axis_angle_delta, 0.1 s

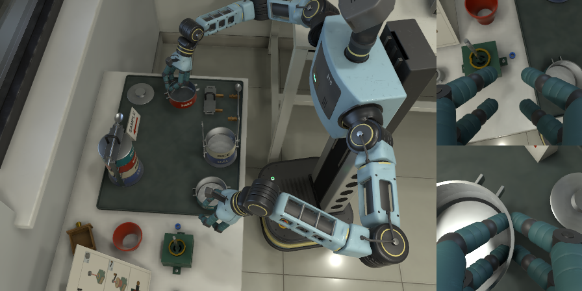R 576 -237 85, 41 40 -82, 70 -71 1, 0, tips 18 -6 130, 19 7 131, -19 7 130, -19 -6 130. L 511 327 235, 52 -23 -82, -40 -92 0, 21, tips 18 19 131, 19 -19 131, -19 -19 131, -19 19 131. Base. Camera 548 710 1260, -8 -50 -87, -99 15 0

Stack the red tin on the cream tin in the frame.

right position: -2.0 3.8 5.6; rotation: 0.24 0.41 -0.88 1.6; thumb: 0.1 2.6 -1.8; index: 0.0 -3.8 -3.2; middle: 0.0 -3.8 -3.1; ring: 0.0 3.7 -3.0
left position: 0.0 0.0 0.0; index: 0.0 0.0 0.0; middle: 0.0 0.0 0.0; ring: 0.0 0.0 0.0
base: 0.0 0.0 0.0
